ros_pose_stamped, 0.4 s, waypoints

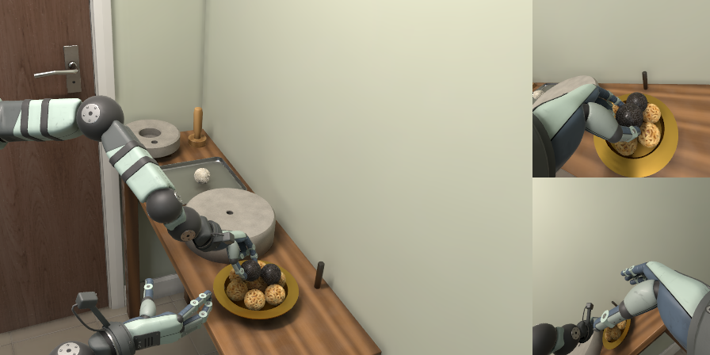R 515 -218 290, 32 95 5, 95 -31 -3, 81, tips 13 -10 103, 18 89 104, 3 90 105, -11 90 102. L 666 48 113, 49 -27 -83, -50 -86 -1, 27, tips 13 -11 105, 13 -65 105, 5 -38 55, -8 -35 50. Base. Camera 520 -959 974, 14 84 -52, 99 -10 9
right_pose: {position: {x: 0.5148, y: -0.2181, z: 0.2903}, orientation: {x: -0.566, y: -0.395, z: -0.581, w: 0.433}}
right_gripper: {position: 0.0806}
right_thumb: {thumb_x: 0.0125, thumb_y: -0.0103, thumb_z: 0.1033}
right_index: {index_x: 0.0178, index_y: 0.0890, index_z: 0.1043}
right_middle: {middle_x: 0.0033, middle_y: 0.0896, middle_z: 0.1053}
right_ring: {ring_x: -0.0106, ring_y: 0.0899, ring_z: 0.1022}
left_pose: {position: {x: 0.6663, y: 0.0481, z: 0.1132}, orientation: {x: 0.923, y: -0.251, z: 0.283, w: 0.071}}
left_gripper: {position: 0.0274}
left_thumb: {thumb_x: 0.0129, thumb_y: -0.0115, thumb_z: 0.1045}
left_index: {index_x: 0.0129, index_y: -0.0654, index_z: 0.1053}
left_middle: {middle_x: 0.0054, middle_y: -0.0375, middle_z: 0.0555}
left_ring: {ring_x: -0.0081, ring_y: -0.0350, ring_z: 0.0500}
base: {forward: 0.0000, left: 0.0000, turn_left: 0.000}

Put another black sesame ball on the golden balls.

right_pose: {position: {x: 0.5147, y: -0.2179, z: 0.2904}, orientation: {x: -0.566, y: -0.395, z: -0.581, w: 0.432}}
left_pose: {position: {x: 0.6690, y: 0.0507, z: 0.1024}, orientation: {x: 0.923, y: -0.251, z: 0.283, w: 0.071}}
left_gripper: {position: 0.0123}
left_thumb: {thumb_x: 0.0128, thumb_y: -0.0175, thumb_z: 0.1036}
left_index: {index_x: 0.0135, index_y: -0.0589, index_z: 0.1046}
left_middle: {middle_x: 0.0054, middle_y: -0.0375, middle_z: 0.0554}
left_ring: {ring_x: -0.0081, ring_y: -0.0350, ring_z: 0.0499}
base: {forward: 0.0000, left: 0.0001, turn_left: 0.000}
